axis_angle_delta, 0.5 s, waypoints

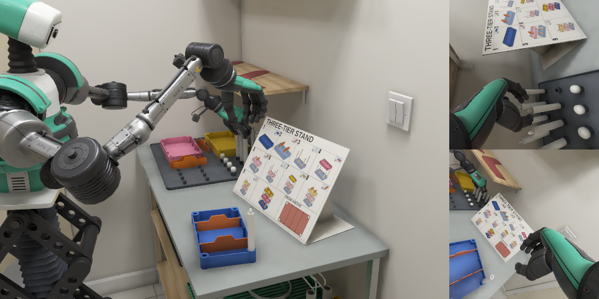R 553 -176 398, 12 11 -99, 75 64 16, 29, tips 15 25 124, 21 69 125, 4 69 125, -12 70 122, -28 72 109. L 652 435 163, 39 40 -83, -71 71 1, 32, tips 15 -23 124, 24 -70 125, 7 -70 125, -10 -40 66, -21 -40 59. Base. Camera 380 -1168 694, 12 93 -34, 99 -14 -4

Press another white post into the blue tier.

right position: 0.0 0.0 0.0; gripper: 3.0; thumb: 0.0 0.0 0.0; index: 0.0 0.0 0.0; middle: 0.0 0.0 0.0; ring: 0.0 0.0 0.0; little: 0.0 0.0 0.0
left position: 0.5 0.4 -1.5; rotation: -0.09 -1.00 -0.04 0.5; gripper: 3.2; thumb: -0.1 0.0 0.0; middle: 0.0 0.0 0.0; ring: 0.0 0.0 -0.1; little: 0.0 0.0 0.0
base: 0.0 0.0 0.0
